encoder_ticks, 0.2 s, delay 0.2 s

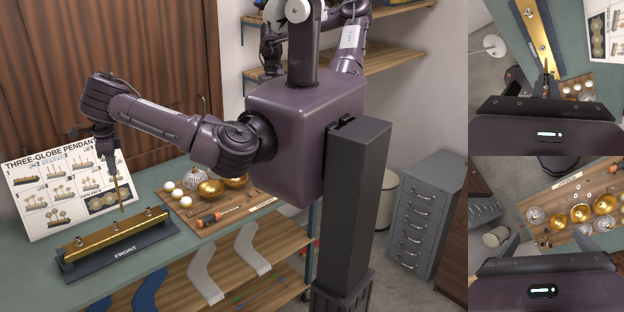R joints -23 129 23 109 -76 32 156, 424 -370 365, -7 -3 -100, 48 88 -6, 110. L joints 115 32 -126 73 -74 27 2, 587 262 302, 0 -1 -100, 81 -59 0, 8. Torso joints 855. Base. Camera -446 741 933, 62 -62 -49, -72 -69 -4
1783,3515,2304,3290,1185,2410,3826,110,3361,2407,610,2882,1201,2358,2073,8,855,0,0,2048

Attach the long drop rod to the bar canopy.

1784,3514,2304,3290,1184,2410,3826,110,3366,2426,603,2865,1191,2355,2073,0,855,0,0,2048
